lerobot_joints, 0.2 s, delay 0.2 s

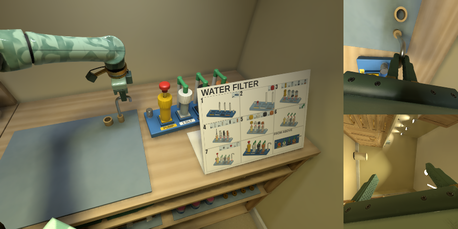R joints 6 22 -120 35 -64 108 -149, -191 -203 744, -79 54 29, 0 -47 88, 110. L joints 104 50 -116 81 113 -82 -1, 556 380 1002, 13 11 -98, 82 55 17, 10. Torso joints 384. Base. Camera 127 27 1423, 67 23 -71, 33 -94 0
{"right_j1.pos": 5.6, "right_j2.pos": 21.9, "right_j3.pos": -119.7, "right_j4.pos": 34.7, "right_j5.pos": -63.7, "right_j6.pos": 107.8, "right_j7.pos": -149.0, "right_grip.pos": 100, "left_j1.pos": 104.4, "left_j2.pos": 49.6, "left_j3.pos": -115.9, "left_j4.pos": 81.0, "left_j5.pos": 112.9, "left_j6.pos": -82.2, "left_j7.pos": -0.7, "left_grip.pos": 9, "t1.pos": 384.2, "forward.pos": 0.0, "left.pos": 0.0, "turn_left.pos": 0.0}

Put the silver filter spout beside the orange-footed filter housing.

{"right_j1.pos": 5.5, "right_j2.pos": 21.8, "right_j3.pos": -119.7, "right_j4.pos": 34.7, "right_j5.pos": -63.7, "right_j6.pos": 107.8, "right_j7.pos": -149.1, "right_grip.pos": 100, "left_j1.pos": 105.2, "left_j2.pos": 51.0, "left_j3.pos": -115.4, "left_j4.pos": 82.3, "left_j5.pos": 112.9, "left_j6.pos": -82.3, "left_j7.pos": -0.7, "left_grip.pos": 0, "t1.pos": 384.2, "forward.pos": 0.0, "left.pos": 0.0, "turn_left.pos": 0.0}
